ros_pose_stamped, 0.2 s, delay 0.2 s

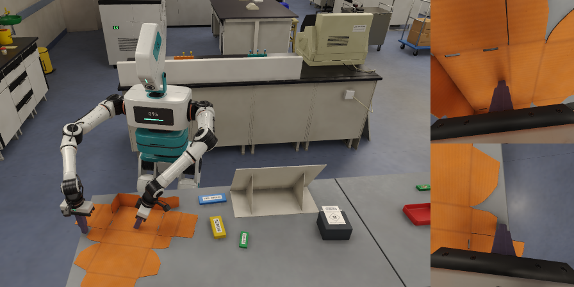R 608 -213 18, -1 1 -100, 1 -100 -1, 0. L 547 12 18, 2 -42 -91, 100 2 2, 0. Base. Camera 1526 520 1164, -83 -12 -55, -15 99 1
right_pose: {position: {x: 0.6075, y: -0.2130, z: 0.0176}, orientation: {x: -1.000, y: -0.004, z: 0.006, w: 0.003}}
right_gripper: {position: 0.0000}
left_pose: {position: {x: 0.5470, y: 0.0121, z: 0.0185}, orientation: {x: 0.685, y: 0.697, z: -0.143, w: 0.158}}
left_gripper: {position: 0.0000}
base: {forward: 0.0000, left: 0.0000, turn_left: 0.000}

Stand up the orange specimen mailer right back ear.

right_pose: {position: {x: 0.6097, y: -0.2001, z: 0.0172}, orientation: {x: -1.000, y: -0.004, z: 0.001, w: 0.001}}
left_pose: {position: {x: 0.5420, y: 0.0122, z: 0.0026}, orientation: {x: 0.687, y: 0.696, z: -0.146, w: 0.148}}
base: {forward: 0.0001, left: 0.0001, turn_left: 0.000}
